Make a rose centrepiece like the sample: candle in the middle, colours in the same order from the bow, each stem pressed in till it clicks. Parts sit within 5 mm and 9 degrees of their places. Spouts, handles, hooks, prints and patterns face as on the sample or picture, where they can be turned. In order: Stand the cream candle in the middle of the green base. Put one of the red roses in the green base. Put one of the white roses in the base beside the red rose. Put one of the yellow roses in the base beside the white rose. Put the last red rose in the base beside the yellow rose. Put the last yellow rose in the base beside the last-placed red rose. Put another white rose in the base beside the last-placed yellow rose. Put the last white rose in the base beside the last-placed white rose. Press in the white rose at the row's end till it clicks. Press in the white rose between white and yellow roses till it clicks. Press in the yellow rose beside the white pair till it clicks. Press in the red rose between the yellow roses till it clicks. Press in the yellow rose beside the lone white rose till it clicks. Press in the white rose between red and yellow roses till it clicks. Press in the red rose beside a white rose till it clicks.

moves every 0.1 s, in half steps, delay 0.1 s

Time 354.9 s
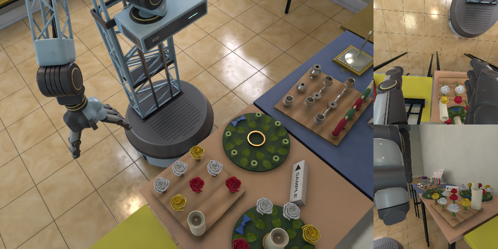C558 R412701362500600500576500565152t500408676i530590678m500590678r470590678e413558450

hold
R510496492t500503500i500497500m500497500r500497500
R527492477t500507500i500493500m500493500r500493500
R549490459498500500500t500510500i500490500m500490500r500490500
R569488443496500497500t500511500i500489500m500489500r500489500
R581488433t500509499i500489499m500489499r500489499
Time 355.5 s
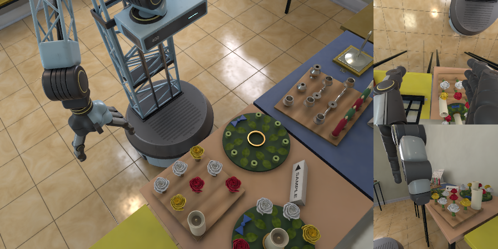C558 R419700356501600499576500565143t500416677i530581679m500581679r470581679e415558448

R586488428496500497500t500508499i500489499m500489499r500489499
R588492428t500506499i500490499m500490499r500490499
R588494428496500497500t500506500i500490500m500490500r500490500
R588498430496500497500t500507500i500494500m500494500r500494500
R588500428t500508500i500494500m500494500r500494500
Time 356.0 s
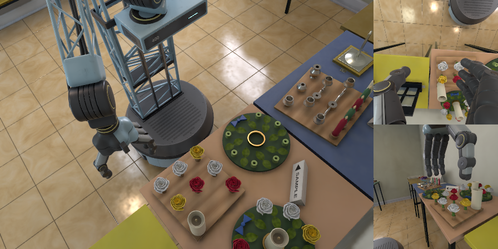C558 R441697338503600498576499564116t500426676i530565678m500565678r470565678e421564436

R588500428496500497500t500509500i500494500m500494500r500494500
R588500428495500497500t500510499
R586502430t500501500
R586504430496500497500t500509501i500493501m500493501r500493501
R586508428495500497500t500499500i500499500m500499500r500499500
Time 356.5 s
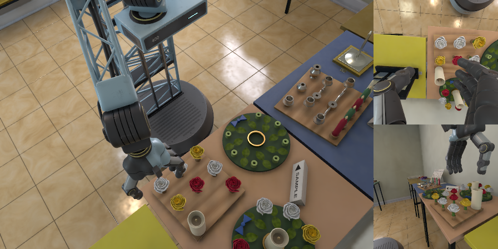C558 R464698320504600495577500564100t500435676i530559678m500559678r470559678e430573422

R584510430t500503500
R577510436t500501500
R564512446496500499500t500502500
R547512461i500501500m500501500r500501500
R529510477496500497500
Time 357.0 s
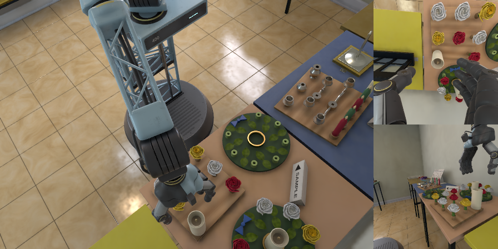C558 R484700303506600493577500564096t500438676i530558678m500558678r470558678e441586409

R515508489
R505504495
hold
hold
R500500502
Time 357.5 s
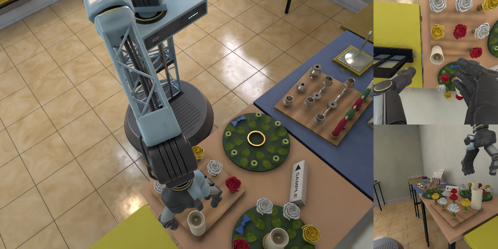C558 R487702301507599492577500564096t500439676i530558678m500558678r470558678e443589406

hold
hold
R500504500i500499500m500499500r500499500
R499526504t500504500i500496500m500496500r500496500
R501552506t500505500i500495500m500495500r500495500
R500572508i500495500m500495500r500495500
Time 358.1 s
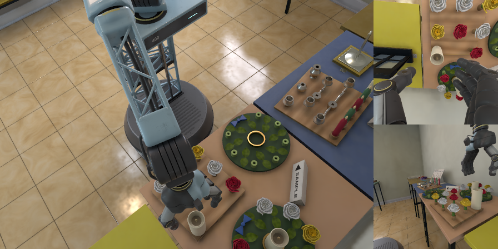C558 R486703301507599492577500564095t500439676i530558678m500558678r470558678e443589406

R499576506i500495500m500495500r500495500
R499562506t500502500i500495500m500495500r500495500
R500542502t500502500
R500518500t500504500
Rt500504500
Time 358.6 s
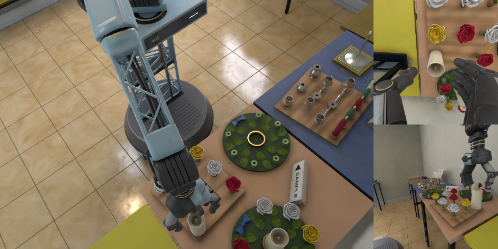C558 R487720302507599492577500564083t500444676i530550678m500550678r470550678e443595402

Rt500504500
Rt500504500i500497500m500497500r500497500
Rt500501500i500499500m500499500r500499500
Rt500502500i500498500m500498500r500498500
Rt500501500i500501500m500501500r500501500
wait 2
R500516500t500503500i500496500m500496500r500496500
R498530502t500507500i500492500m500492500r500492500
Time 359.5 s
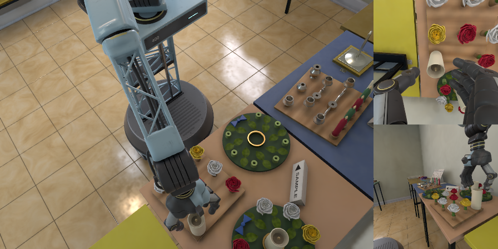C558 R486721303507599492577500564077t500449676i530549678m500549678r470549678e443595401

R498544502t500510500i500489500m500489500r500489500
R498542500t500512500i500488500m500488500r500488500
R500532500t500512500i500488500m500488500r500488500
R500520500t500512500i500488500m500488500r500488500
Rt500513500i500488500m500488500r500488500
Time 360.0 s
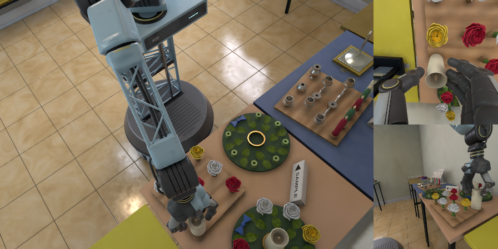C558 R486730303507599492577500564049t500462676i530534678m500534678r470534678e443600398

R500502502t500509500i500490500m500502500r500490500
Rt500507498i500500499m500497499r500499499
Rt500513495i500500498m500493497r500496497
Rt500518494i500498498m500489497r500492497
Rt500514495i500498499m500490498r500492498
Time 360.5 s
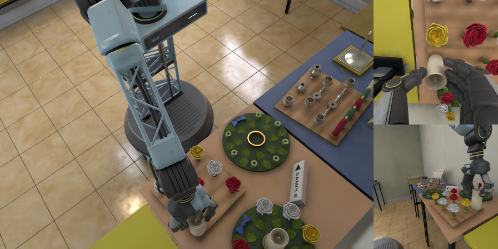C558 R486731303507599492577500564042t500467676i530526677m500533678r470531678e443600398

Rt500512497i500497500m500489498r500490498
Rt500514496i500498500m500488498r500489498
Rt500515495i500497499m500486497r500488497
Rt500511497i500501500m500489498r500491498
R500496500i500501500
R500476500
R502452500
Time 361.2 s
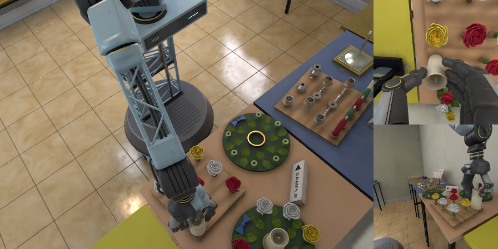C558 R486730303507599492577500564042t500468676i530523676m500533678r470531678e443600398

R510422510500502500500t500512497r500490498
R519406526500506500500
R537410548500510500500t500514496i500499500m500487497
R549426567500514500500t500516495i500498500r500489497
R561450582500518500500m500486497r500488497
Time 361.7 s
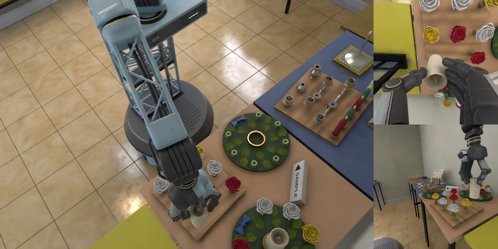C558 R490712308507599492579500561042t500468676i530523676m500533678r470531678e445588407

R567464590500518500500
R568478594502518500500
R569486592502518500500
R569496592502518500500
R570500594500518500500
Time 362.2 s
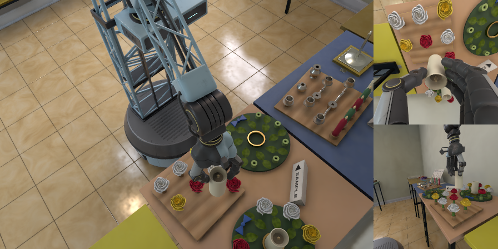C558 R506704330505599490588500548042t500468676i530521676m500533678r470531678e455573422

R570506594500516500500
R570510594502516500500
R568516594502518500500
R569520592500518500500
R569522592500516498500
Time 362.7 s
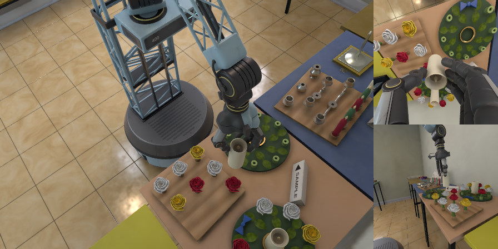C558 R524706355503599490594501533042t500468676i530521676m500533678r470531678e467565433

R567528591502516498500
R563534589502516500500
R562538584500514500500
R555542571500508500500
R538544553500504500500
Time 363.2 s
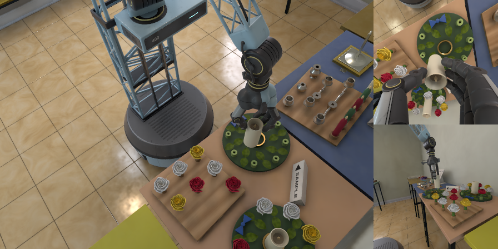C558 R539713376502599490598500520042t500468676i530521676m500533678r470531678e480564441

R523538529
R509530514
R501516504
hold
hold
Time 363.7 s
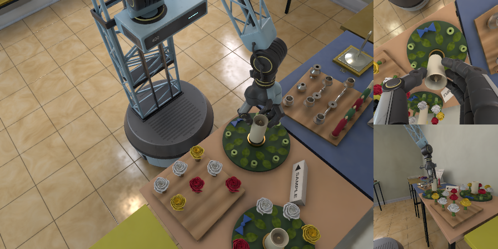C558 R546723385501599490598500517042t500468676i530521676m500533678r470531678e487567441

hold
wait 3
R503504505
R506512509
R506520511
R503524507
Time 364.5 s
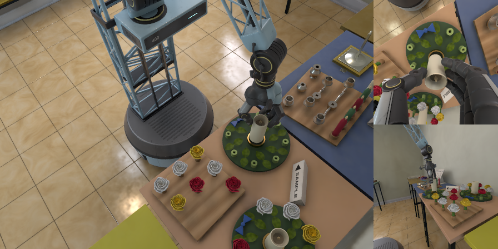C558 R547724386502599490598500517042t500468676i530521676m500533678r470531678e488567441

R500526502
R500524500
R500518500
R500512500
R500506500
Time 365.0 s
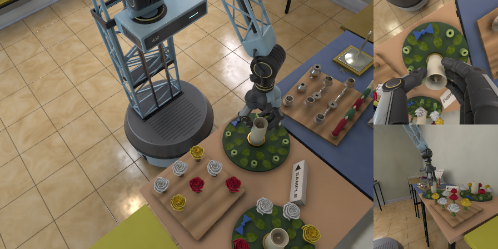C558 R547730387502599490598500517042t500468676i530521676m500533678r470531678e491570439

hold
hold
R500502500t500512497m500489497r500491497
Rt500504499m500496499r500497499
Rt500499500m500501500r500501500
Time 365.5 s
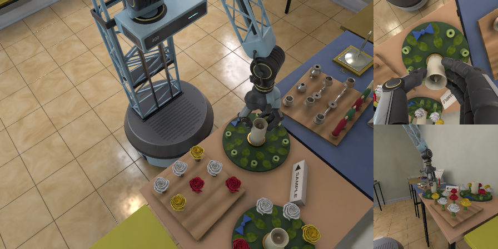C558 R547731387502599490598500517042t500468676i530521676m500533678r470531678e492571439

Ri500501500
R500502500i500502500m500501500r500501500
Rt500499500m500501500r500501500
Rt500497500i500504500m500503500r500503500
Rt500493500i500510501m500507500r500507500
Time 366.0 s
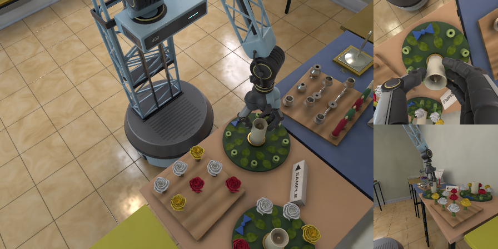C558 R547732387502599490598500517046t500465676i530523676m500534678r470533678e492571439

Rt500488500i500517502m500509500r500510500
R500498500t500487500i500519502m500510500r500511500
R500496500t500488500i500517501m500511500r500511500
R500490500t500491500i500513500r500508500
R500478500t500495500
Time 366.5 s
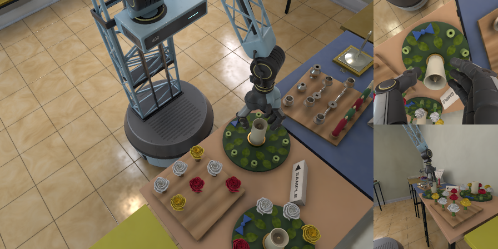C558 R548731387502599490598500517072t500452676i530544678m500547679r470546678e492571439

R498464500m500502500
R491452494500502500500
R479448481r500501500
R457460460498508500500
R436476442496516499500
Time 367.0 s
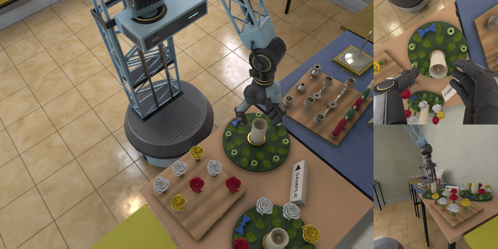C558 R545721385502599489599500516078t500448676i530549678m500550678r470549678e487566442

R422488431494522499500
R417494426492524500500
R415498425490524500500
R415502425492524500500
R415506425492524500500
